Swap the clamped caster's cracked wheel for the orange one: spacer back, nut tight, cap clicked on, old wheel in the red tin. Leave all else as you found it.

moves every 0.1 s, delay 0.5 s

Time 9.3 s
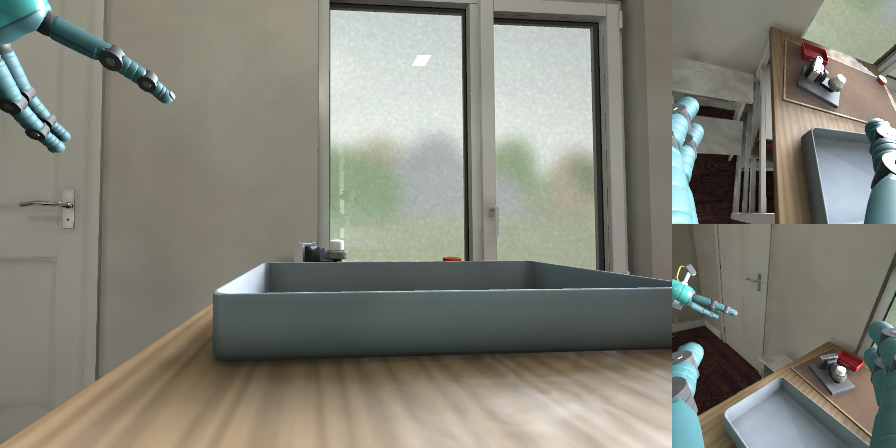C499 R527432301427507568566483573126t500425646i512574647m488574647e621481274 L432462328524550584593464495126t500575645i512426647m488426647e367486264 E514499

hold
E491504
E467514
E434528
E401543
E377553
E365558
E369557
E387549
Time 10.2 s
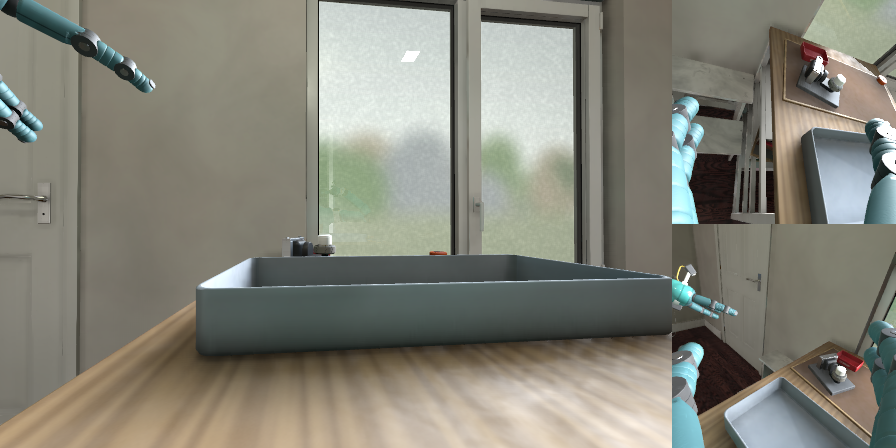C501 R522431302422507562560483578126t500425646i512574647m488574647e617480282 L424461323517550585593464502126t500575645i512426647m488426647e364485254 E510500

E418535
hold
hold
hold
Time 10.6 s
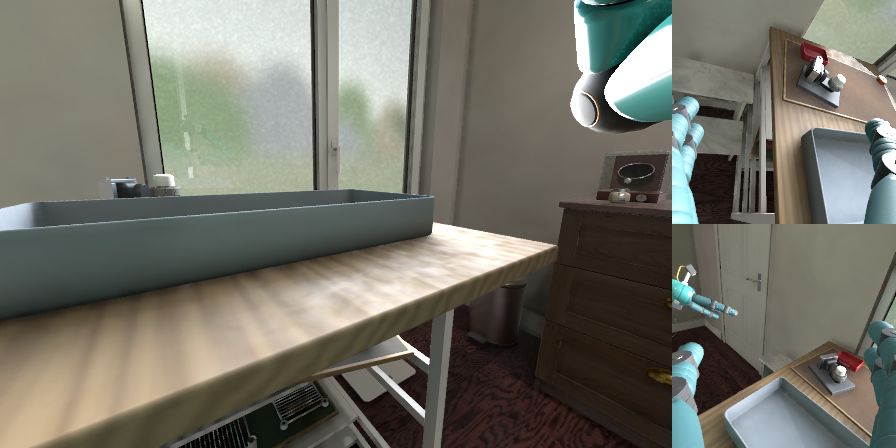C513 R482426301401507515514484598126t500425646i512574647m488574647e575475331 L387456271473550583580464548126t500575645i512426647m488426647e369480181 E480513

hold
hold
hold
hold
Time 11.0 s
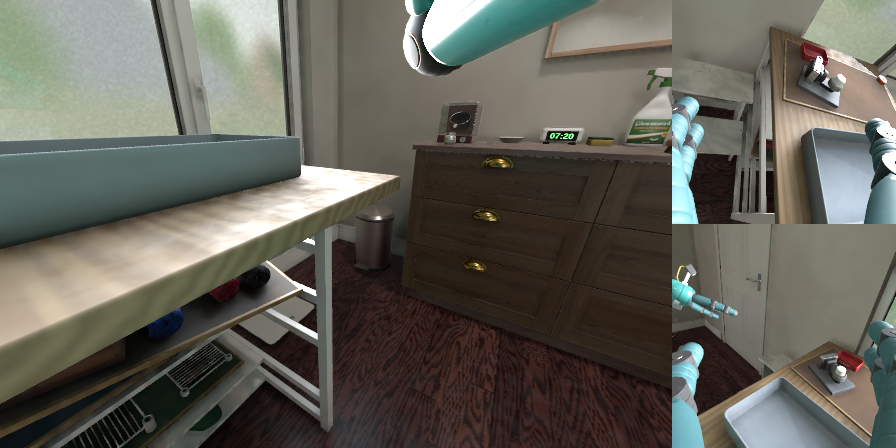C522 R458422290402507481480484597126t500425646i512574647m488574647e535471350 L379452230447550569559464572126t500575645i512426647m488426647e392476139 E461522

E504503
E523514
E553531
E587550
E617566
E636578
E644582
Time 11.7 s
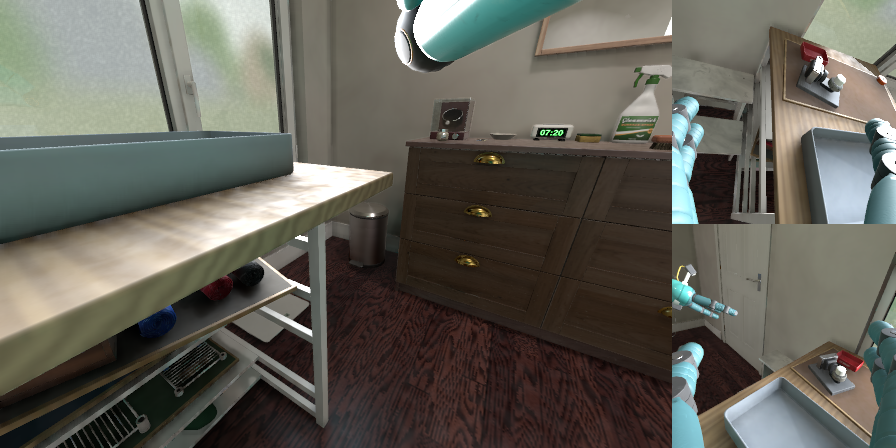C522 R457422290402507480479484596126t500425646i512574647m488574647e534471350 L379452228446550568559464573126t500575645i512426647m488426647e393476138 E460522

E638579
E620568
E590552
E554531
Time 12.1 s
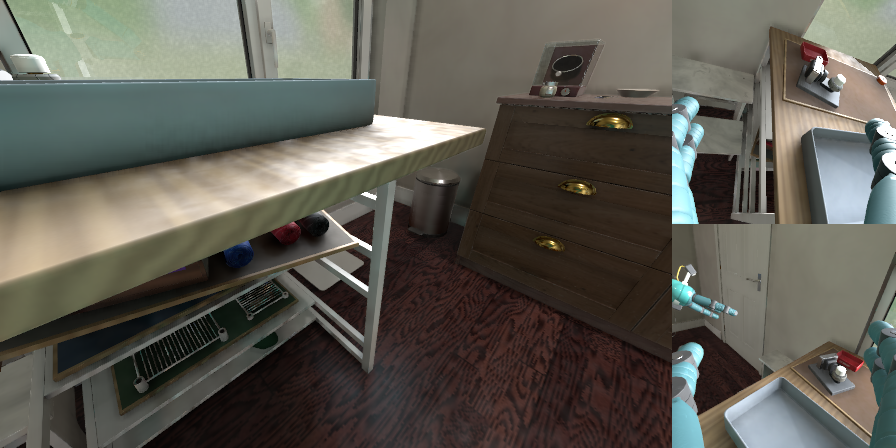C532 R479418302401507511510484598126t500425646i512574647m488574647e570467336 L385448267470550581578464551126t500575645i512426647m488426647e371472177 E478532

hold
hold
hold
hold
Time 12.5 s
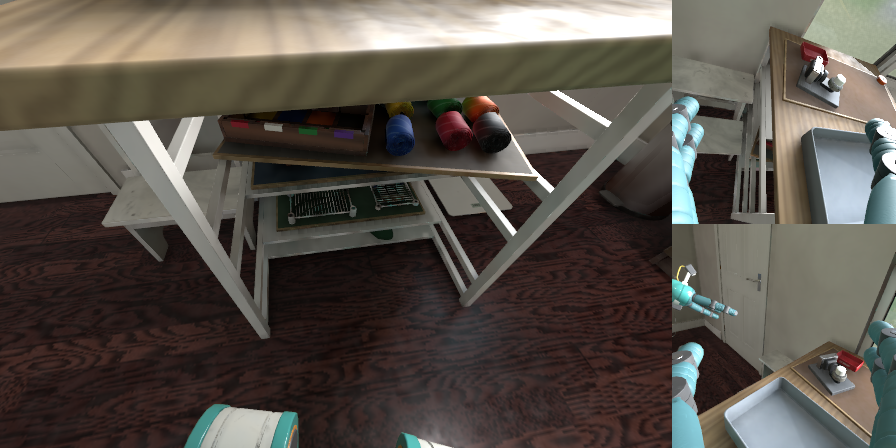C552 R524411307424507565563484576126t500425646i512574647m488574647e619460284 L428441331521550584593464498126t500575645i512426647m488426647e365465264 E512552

hold
hold
E500498
E496483
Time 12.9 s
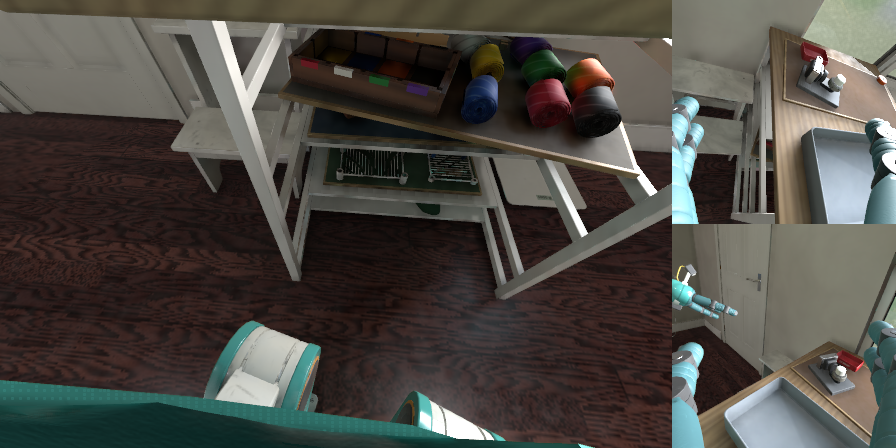C558 R538409303437507578576484563126t500425646i512574647m488574647e627458263 L447439345536550579591464481126t500575645i512426647m488426647e374464291 E523558

E489456
E480421
E472390
E466369
E464361
E465367
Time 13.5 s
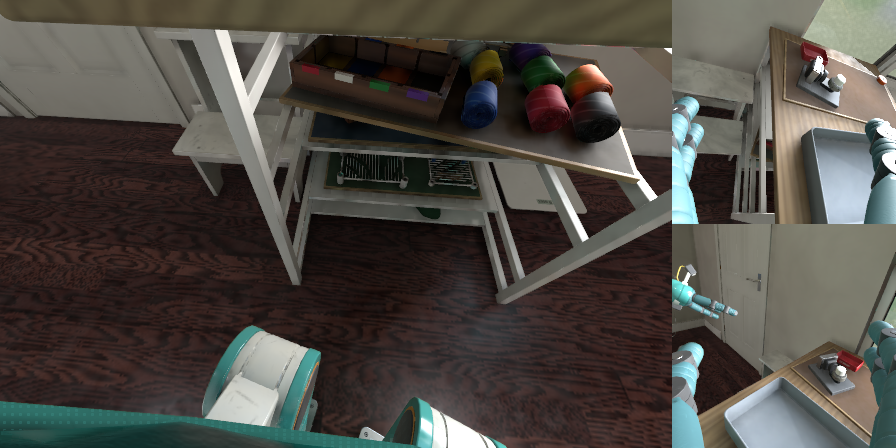C556 R537410303437507577576484563126t500425646i512574647m488574647e626459263 L447440344535550579592464482126t500575645i512426647m488426647e373464289 E522556

E471387
E479419
hold
hold
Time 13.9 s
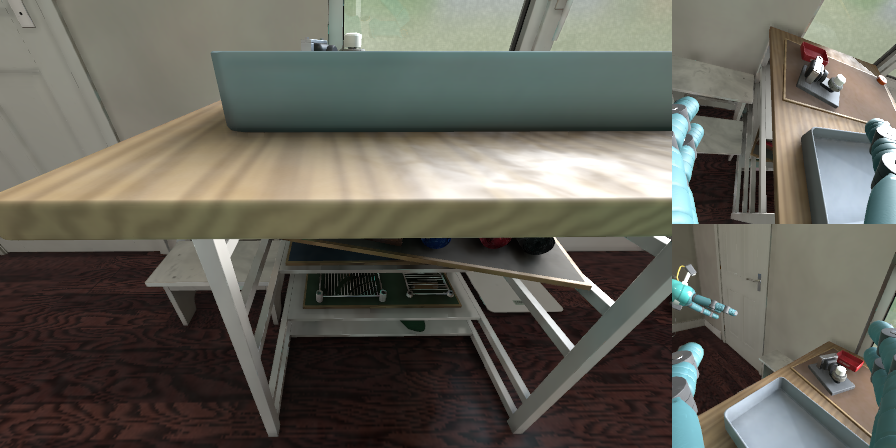C529 R529419301428507569568484572126t500425646i512574647m488574647e622468272 L434449331526550583593464493126t500575645i512426647m488426647e368473268 E516529

hold
hold
hold
hold
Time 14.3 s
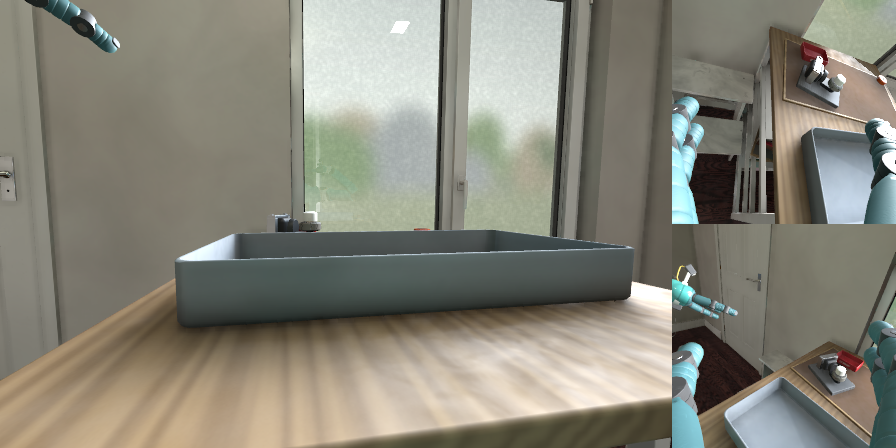C503 R520430302420507560558484579126t500425646i512574647m488574647e616479285 L422460321515550585593464504126t500575645i512426647m488426647e364484250 E509502

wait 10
R499507506496501496500t500506500i500494500m500494500 L501508505499501496500t500493500i500507500m500507500
R498515512492501492500t500512500i500488500m500488500 L502517512498503491500t500488500i500512500m500512500
R497520516490501489500t500511500i500489500m500489500 L504526519496504486500t500489500i500511500m500511500
R497522518489502488500t500509499i500490499m500490499 L508532523493506482500t500491500i500511500m500511500
R497522520488503487500t500507500i500490500m500490500 L513535526490507479500t500493500i500511500m500511500
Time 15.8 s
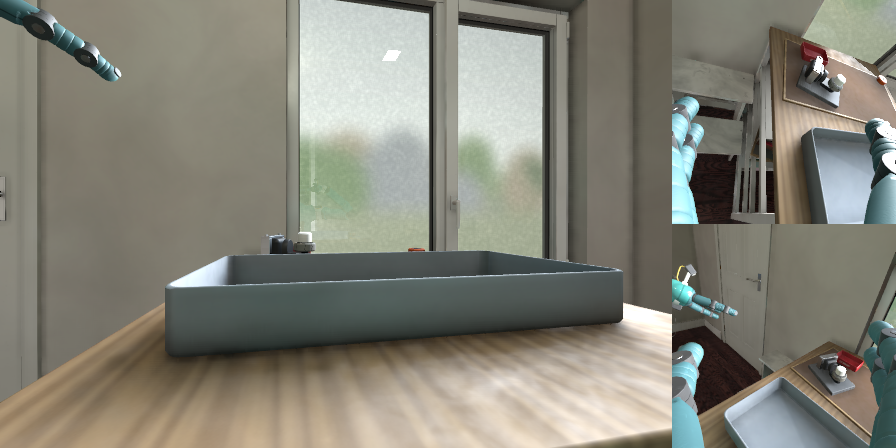C500 R519431303420507559558484580126t500425646i512574647m488574647e615480287 L421461320514550586593464505126t500575645i512426647m488426647e364485249 E508500

R496522520487503486500t500506500i500489500m500489500 L519535528488508478500t500494500i500511500m500511500
R496522520487503486500t500506500i500488500m500488500 L526533528486509479500t500494500i500511500m500511500
R496521520488504487500t500507500i500489498m500489498 L532529527484509480500t500494500i500511500m500511500
R496521520488504487500t500507500i500489493m500489493 L538523524481509483500t500493500i500511500m500511500
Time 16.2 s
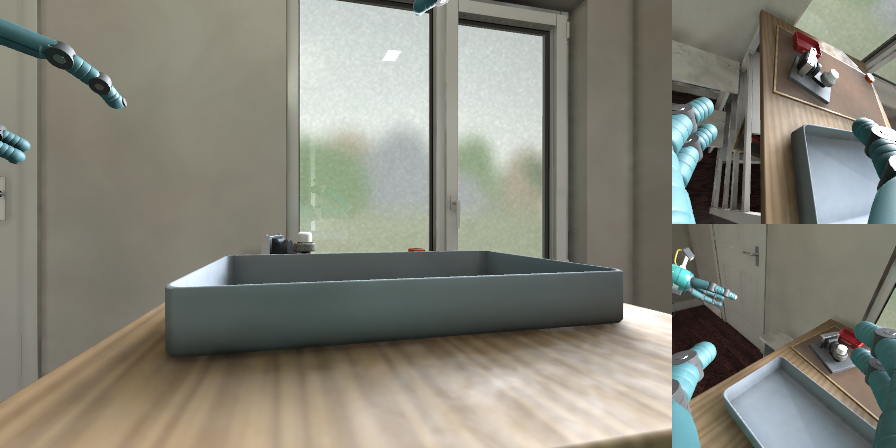C500 R518438308422523559557486581108t500437646i512562647m488562647e615477287 L423470326526551582587450503108t500563646i512438647m488438647e364492247 E508500

R496521520489504486500t500508500i500488487m500488487 L542517520480510486500t500492500i500511500m500511500
R497520518490503488500t500508497i500489486m500489486 L542511515481509490500t500491500i500512500m500512500
R497518516491503489500t500509493i500496493m500496493 L540506510482507494500t500491500i500512500m500512500e505457534
R497516514492503490500t500509490i500498496m500498496 L537503507484506497500t500491500i500512500m500512500e507454531
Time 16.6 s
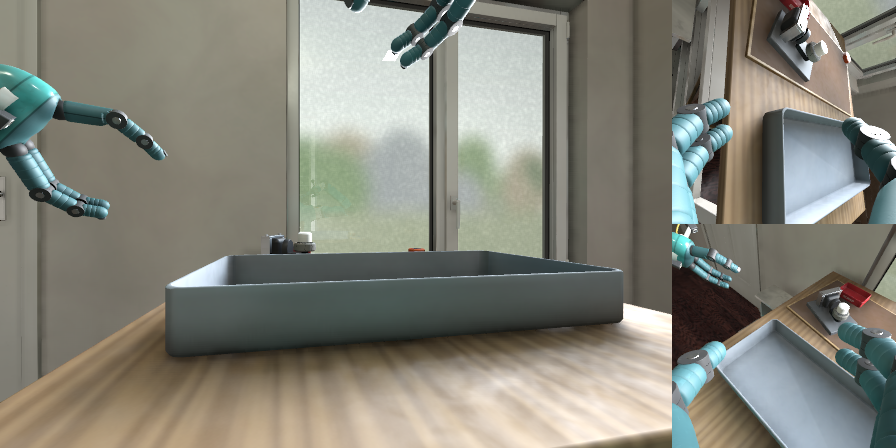C500 R516448317432549555558490581086t500445646i512548647m488548647e611471290 L432485338552553567567426506086t500555646i512452647m488452647e366499248 E508500

R497514511494503492500t500509490 L531500504487504499500t500491500i500513500m500513500
R498513510495503494500t500504494 L527498502489503500500t500489500i500513500m500513500
R498511509496502494500t500502496 L525497502490503501500t500488500i500513500m500513500
R498512510495502494500t500502496 L526497501489503502500t500487499i500506499m500506499
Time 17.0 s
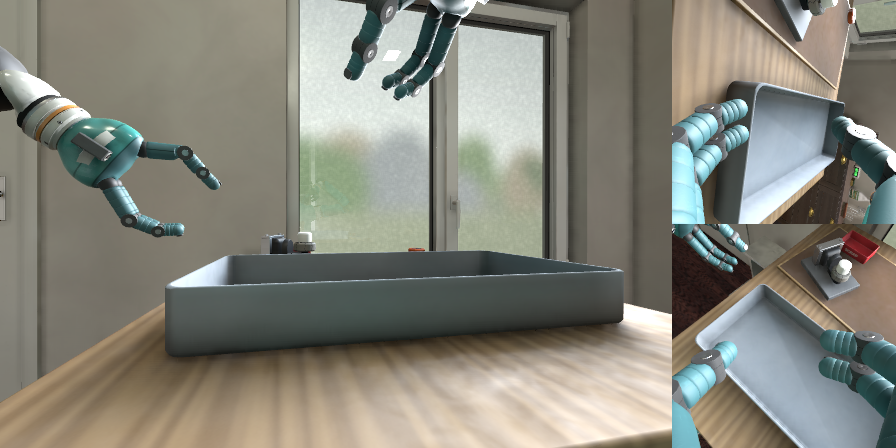C500 R515458325446569548560492579061t500455644i512532633m488532633e604466295 L450492345569558544554419521063t500546646i512465647m488465647e368490262 E508500

R497515511494503493500t500503499i500498499m500498499 L530497500488502505500t500487499i500505499m500505499
R497517511494503492500t500499502i500500499m500500499 L534495499488502508500t500487500
R497518512494503491500t500501499e488491504 L537492497488500511500t500495498i500506498m500506498
R497521514494503491500i500501501m500501501e489489503 L538490496489497517500t500499500i500501500m500501500
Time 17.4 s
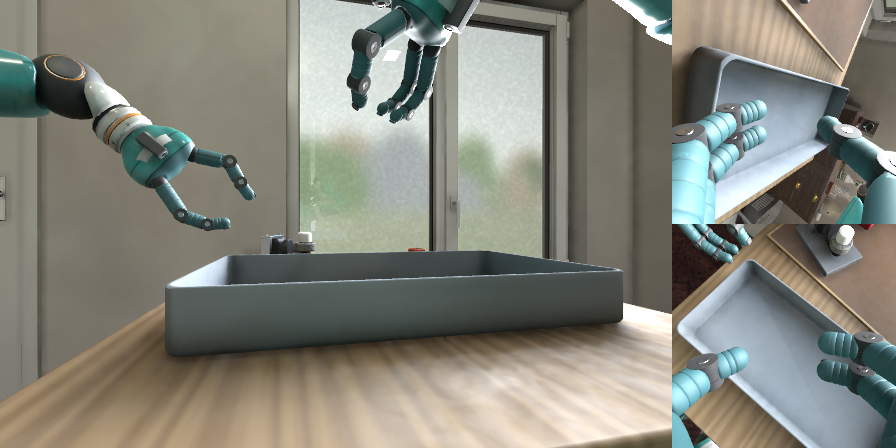C500 R514464330457579543563492578050t500465633i512532631m488532631e599463298 L463493347572564528554423534036t500534646i512480647m488480647e371474275 E508500

R497524514494503490500e485494505 L536489495492495521500t500495498i500502499m500502499
R497527514493504490500e482496506 L526490496497493521500t500482493i500510496m500510496
R497526514493504490500e484491504 L515492497501492519500t500498501i500499501m500499501
R497522512495503492500e487494503 L507494498502493513500t500498500i500503500m500503500
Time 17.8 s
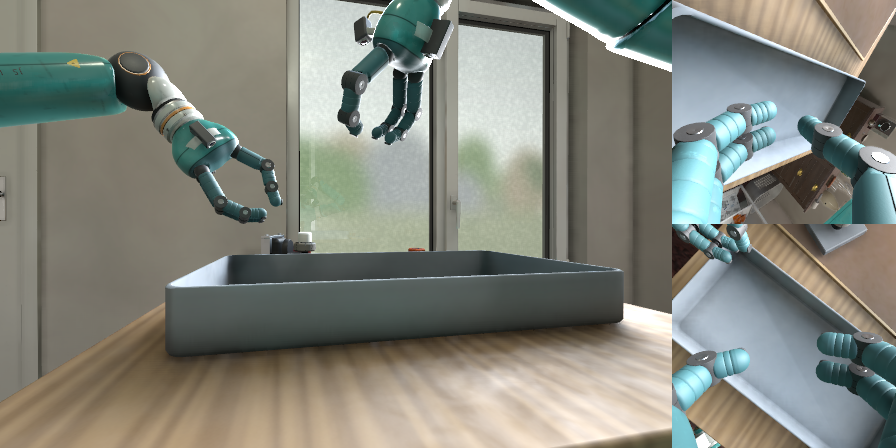C500 R513471334468587537564491576048t500466632i512531630m488531630e593462300 L476491347567573513561436546014t500518646i512487646m488487646e382477292 E508500

R498517509496502494500 L504497499502495508500t500507504i500494503m500494503
R499510505
R499503501
hold
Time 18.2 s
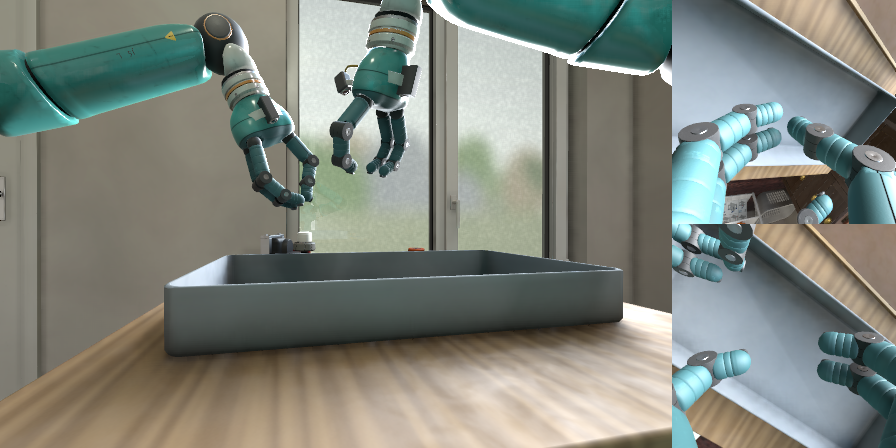C500 R512483340484594529567489573047t500467630i512532631m488532631e587459302 L489488345542590510572460557000t500508641i512493644m488493644e402471310 E508500

Li500499500m500499500
hold
B499503499
B498508496
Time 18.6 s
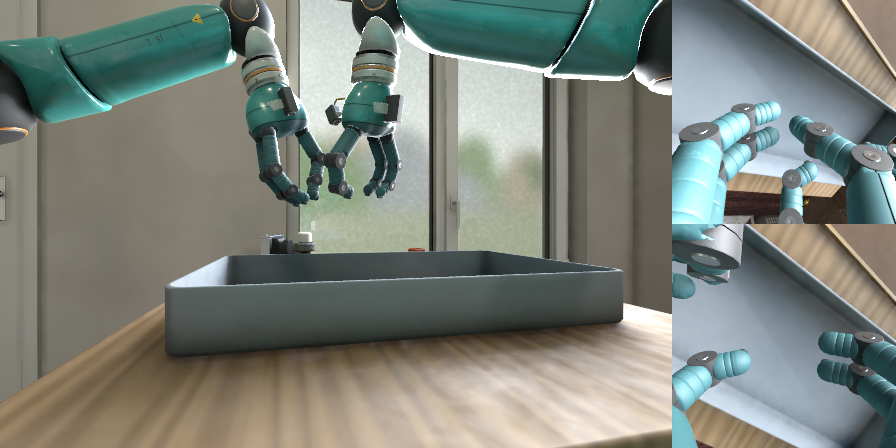C500 R512489344491597524568488572047t500467630i512532631m488532631e582458303 L490487345531594514572467561008t500513645i512488647m488488647e410466314 E508500

B497513493
B495517491
B494522489
B493526487
B492529486
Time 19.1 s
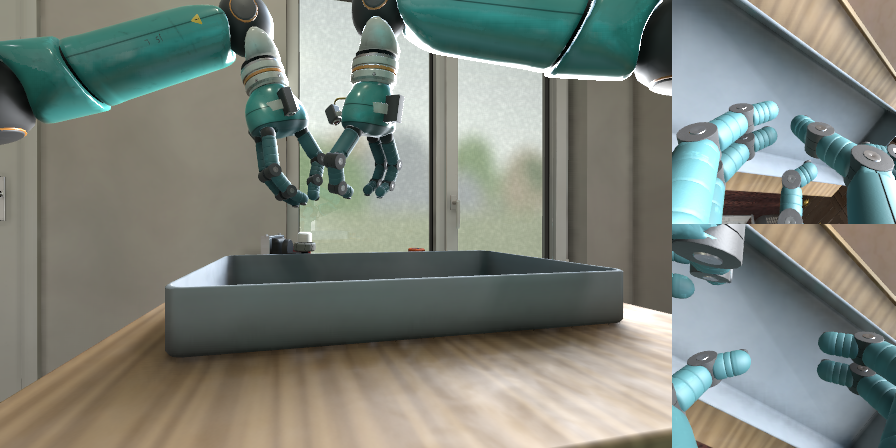C500 R511489343491597524568488572047t500467630i512532631m488532631e581458303 L490487345531594514572467561010t500514646i512487647m488487647e409466314 E508500

B491532484
B491534483
B491536482
B491537482
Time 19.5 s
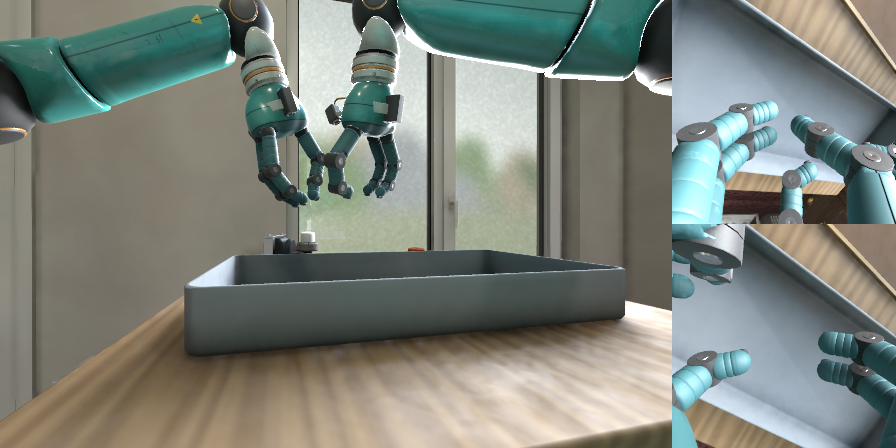C500 R511489343491597524568488572047t500467630i512532631m488532631e581458303 L490487345531594514572467560010t500514646i512487647m488487647e409466314 E508500

B490537481
B490536481
B491535482
B491534484
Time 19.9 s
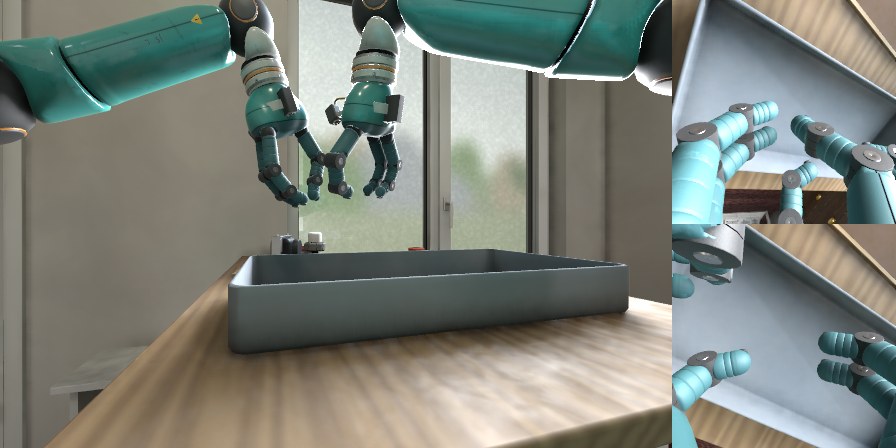C500 R511489343491597524568488572047t500467630i512532631m488532631e582458303 L490487345531594514572467560010t500514646i512487647m488487647e409466314 E508500

B492531485
B493528486
B494524488
B494520490
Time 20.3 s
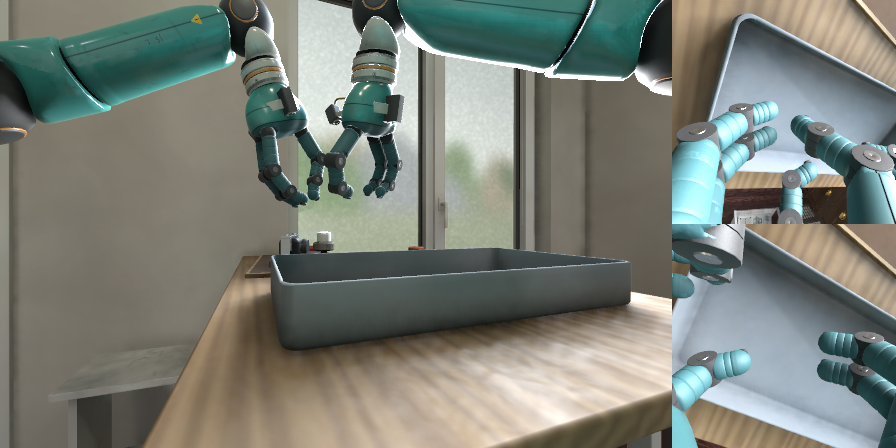C500 R511489343491597524568488572047t500467630i512532631m488532631e582458303 L490487345531594514572467560010t500514646i512487647m488487647e409466314 E508500

B495515492
B497510494
B499505497
B500503499
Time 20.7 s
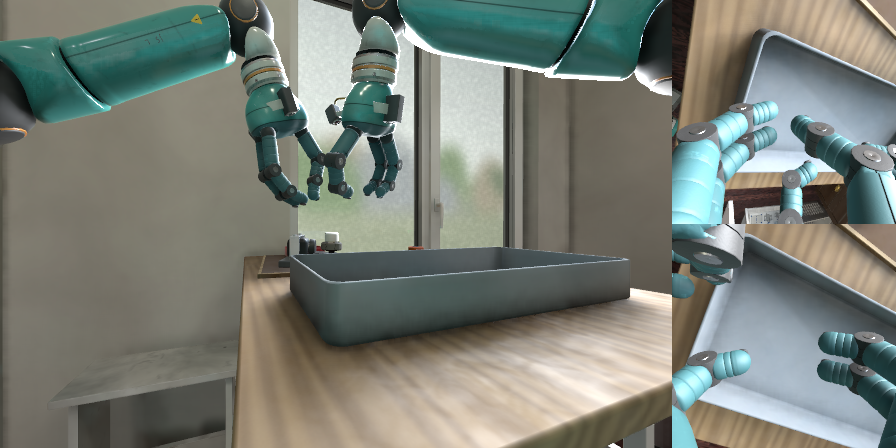C500 R511489343491597524568488572047t500467630i512532631m488532631e582458303 L490487345532594514572467560010t500514646i512487647m488487647e409466314 E508500

B501505498
B501509494
B502515491
B503520489
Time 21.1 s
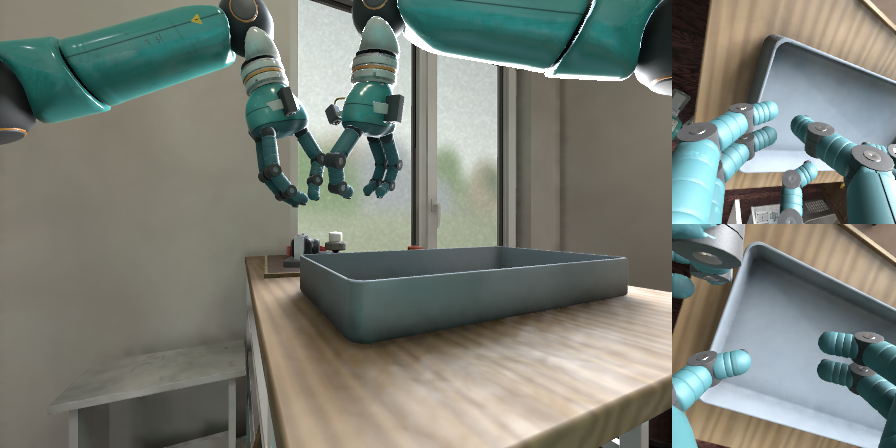C500 R511489343491597524568488572047t500467630i512532631m488532631e582458304 L490487345532594514572467560010t500514646i512487647m488487647e410466314 E508500

B504525487
B505528484
B505531482
B506533481
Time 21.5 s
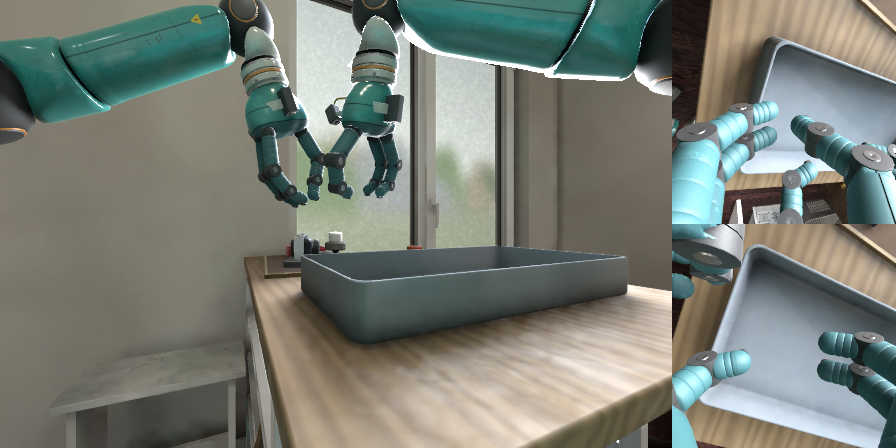C500 R511489343491597524568488572047t500467630i512532631m488532631e582458303 L490487345531594514572467560010t500514646i512487647m488487647e409466314 E508500

B506535480
B506537479
B506537478
B507536479
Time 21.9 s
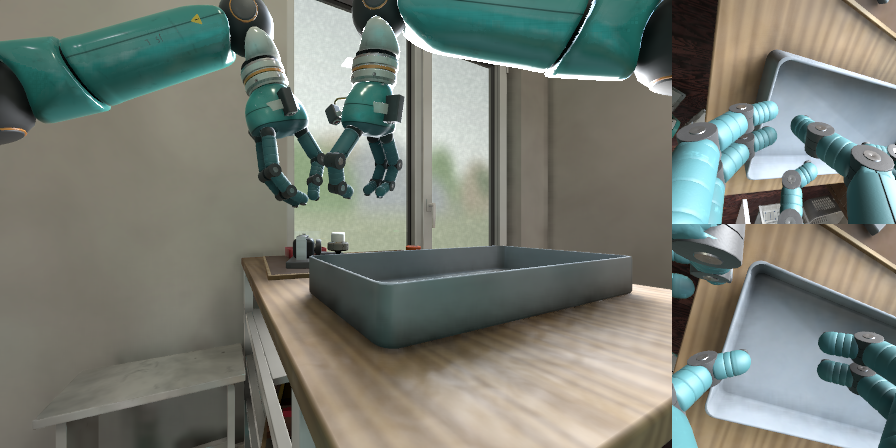C500 R511489343491597524568488572047t500467630i512532631m488532631e582458303 L490487345531594514572467560010t500514646i512487647m488487647e409466314 E508500

B506535480
B506533481
B505530482
B505527484
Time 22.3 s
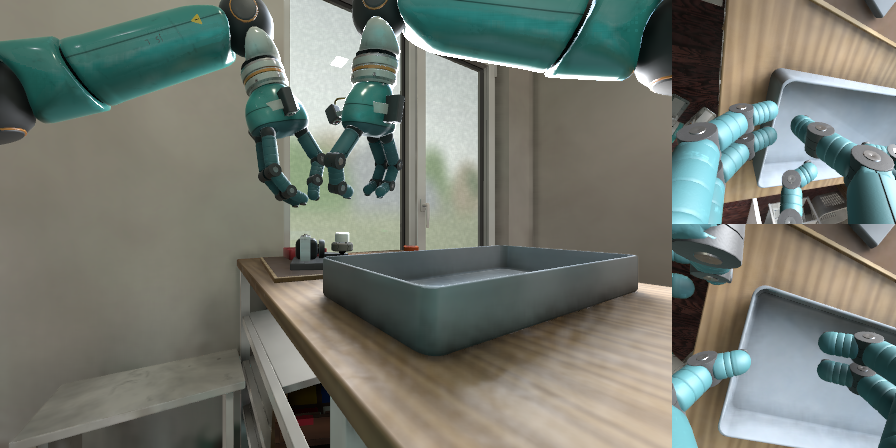C500 R511489343491597524568488572047t500467630i512532631m488532631e582458303 L490487345531594514572467560010t500514646i512487647m488487647e409466314 E508500

B504524486
B503520489
B502515492
B502510494
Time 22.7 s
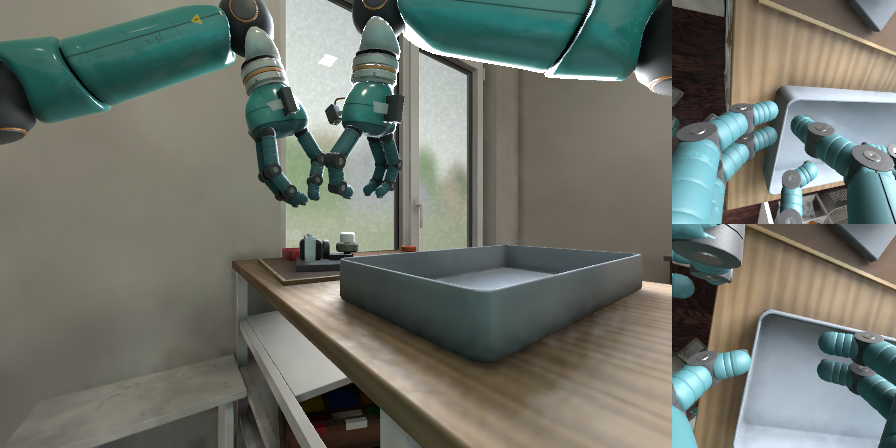C500 R511489343491597524568488572047t500467630i512532631m488532631e582458303 L490487345532594514572467560010t500514646i512487647m488487647e409466314 E508500

hold
B503504498
B508509495
B512514491
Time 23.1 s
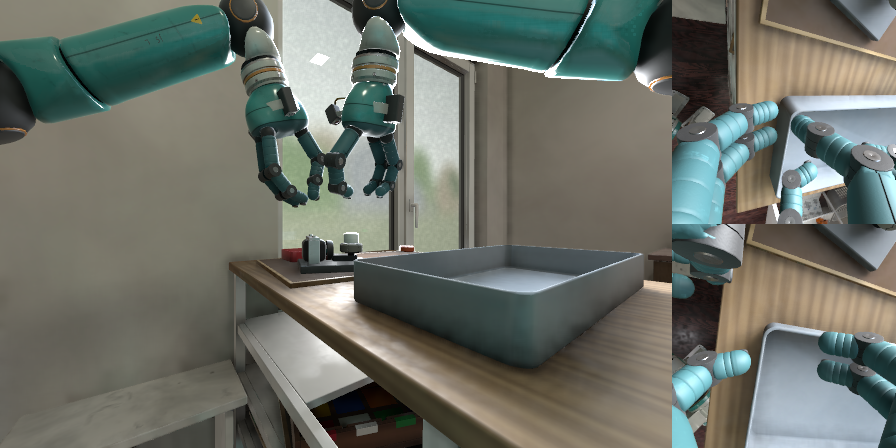C500 R511489343491597524568488572047t500467630i512532631m488532631e582458303 L490487345532594514572467560010t500514646i512487647m488487647e410466314 E508500

B512514491
B507508495
hold
L502498498 B500500500
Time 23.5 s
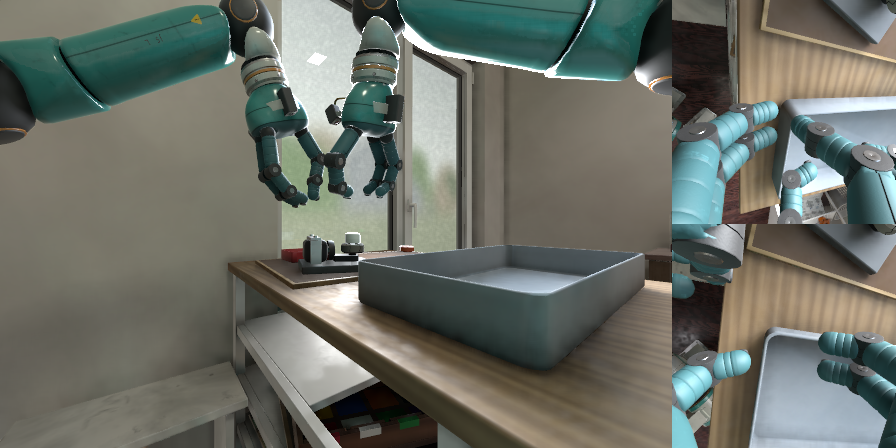C500 R511489343491597524568488572047t500467630i512532631m488532631e581458304 L490487345531594514572467560010t500514646i512487647m488487647e409466314 E508500

B501501499
B502502499
B503503498
B503504498
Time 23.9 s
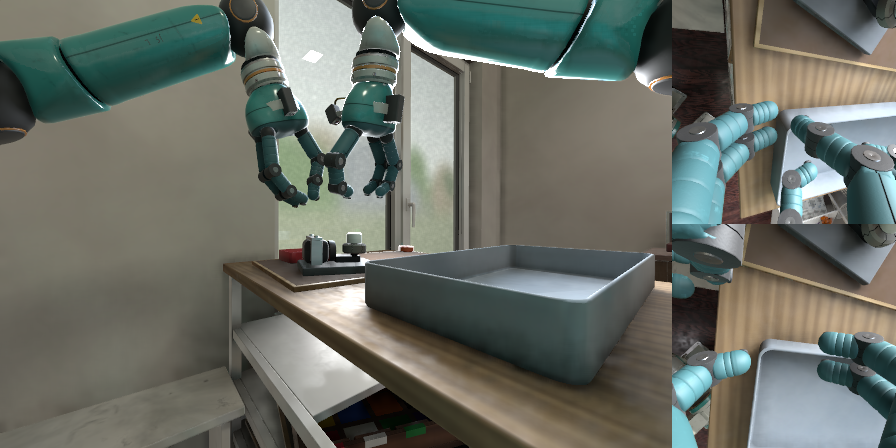C500 R511489343491597524568488572047t500467630i512532631m488532631e582458303 L490487345532594514572467561010t500514646i512487647m488487647e410466313 E508500

B504504497
B505505497
B505505496
B505506496
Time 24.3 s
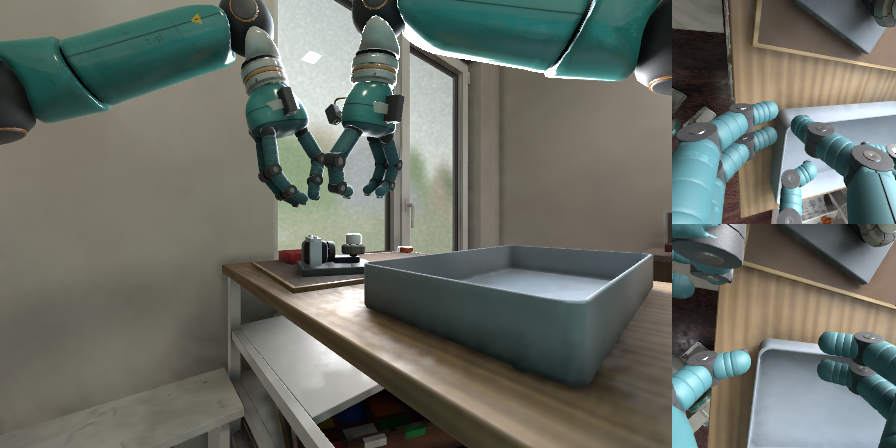C500 R511489343491597524568488572047t500467630i512532631m488532631e582458303 L490487345532594514572467560010t500514646i512487647m488487647e409466314 E508500

B505506496
B506507496
B507507496
B507508495
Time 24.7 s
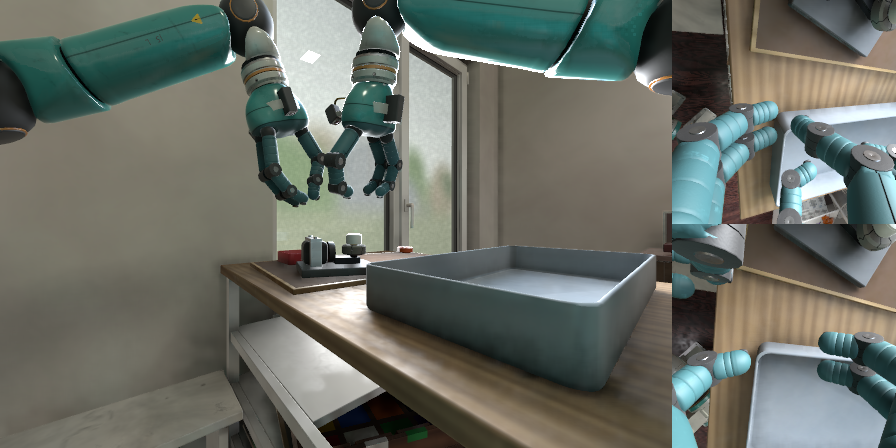C500 R511489343491597524568488572047t500467630i512532631m488532631e582458303 L490487345531594514572467560010t500514646i512487647m488487647e409466314 E508500

B507508495
B507508495
B507507495
B507508495
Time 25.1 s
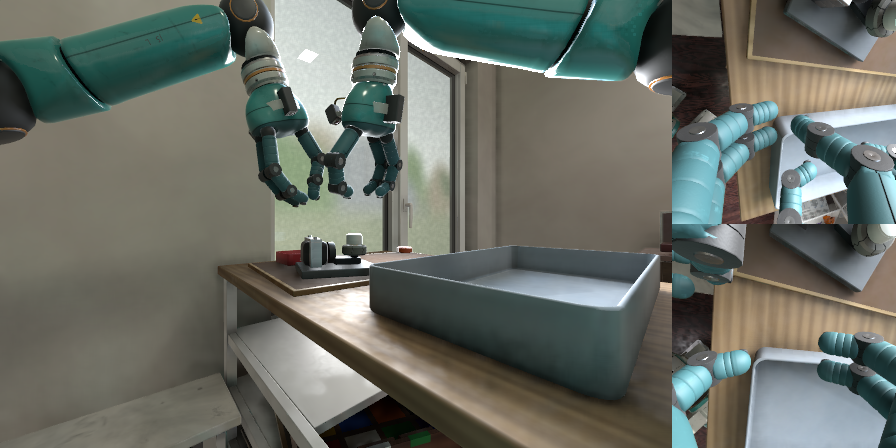C500 R511489343491597524568488572047t500467630i512532631m488532631e582458303 L490487345531594514572467560010t500514646i512487647m488487647e409466314 E508500

B507508495
B507508495
B507508495
B507508495
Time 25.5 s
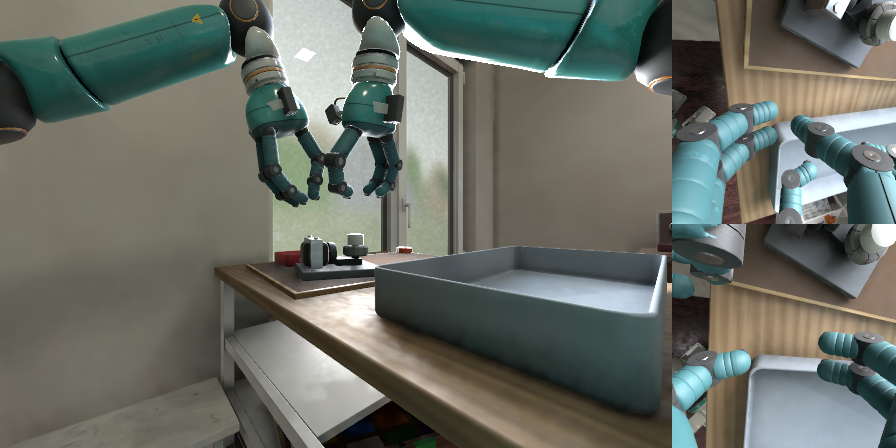C500 R511489343491597524568488572047t500467630i512532631m488532631e582458303 L490487345532594514572467560010t500514646i512487647m488487647e409466314 E508500

B507507496
B506507496
B506507496
B506506496
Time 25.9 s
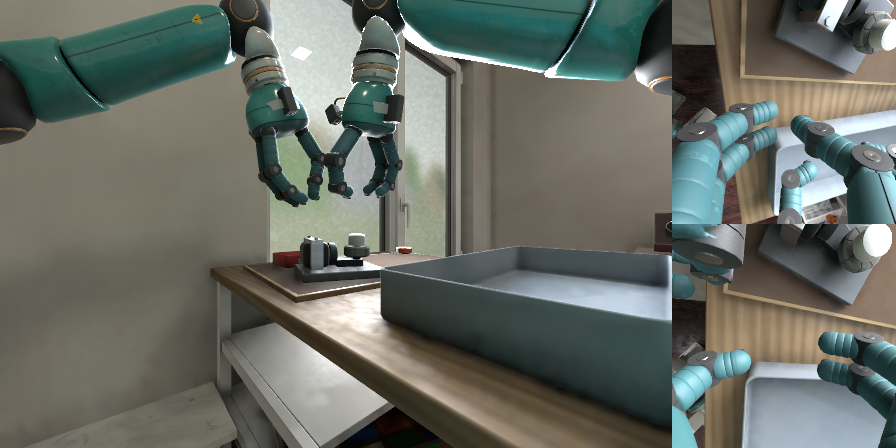C500 R511489343491597524568488572047t500467630i512532631m488532631e582458303 L490487345532594514572467560010t500514646i512487647m488487647e410466314 E508500

B505505496
B505505496
B504505497
B504505498
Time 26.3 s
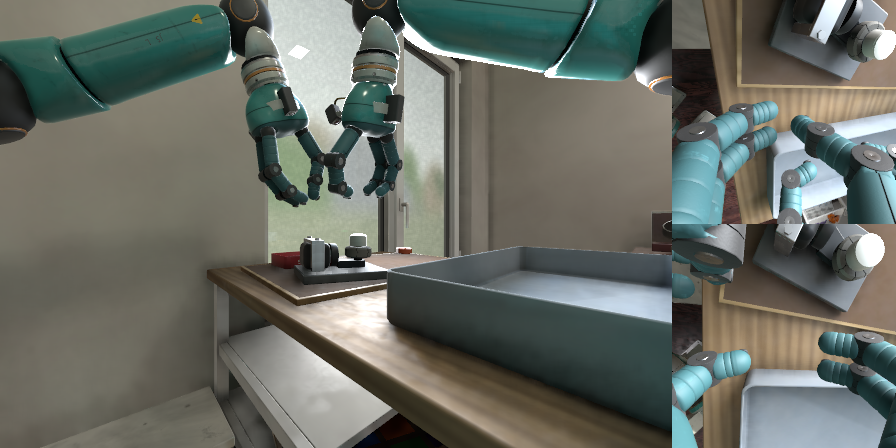C500 R511489343491597524568488572047t500467630i512532631m488532631e582458303 L490487345531594514572467560010t500514646i512487647m488487647e409466314 E508500

B503504498
B503503498
B502502498
hold
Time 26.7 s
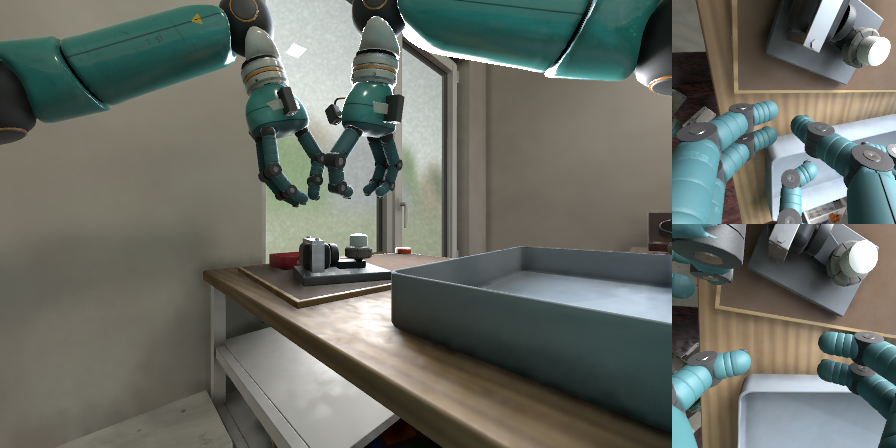C500 R511489343491597524568488572047t500467630i512532631m488532631e582458303 L490487345531594514572467560010t500514646i512487647m488487647e409466314 E508500

B501501499
hold
hold
hold
